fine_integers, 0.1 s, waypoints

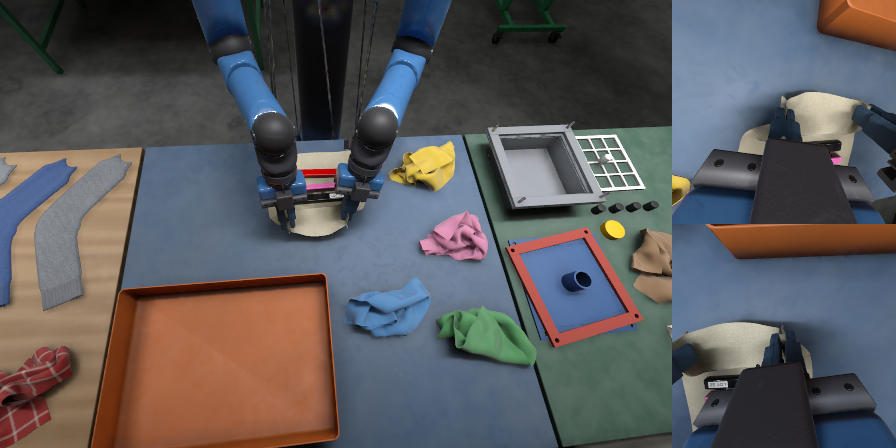R 464 -67 59, 35 4 -94, 24 -97 5, 10. L 440 70 60, 36 -18 -91, 0 -98 19, 2. Base. Camera 738 10 704, -39 5 -92, 0 100 6
46429,-6710,5946,30647,3895,5649,990,43960,7035,5981,28969,509,5463,216,0,0,0

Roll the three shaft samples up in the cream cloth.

48367,-6449,4505,30974,3955,3242,502,45612,7261,4513,29179,759,3220,0,16,4,-1
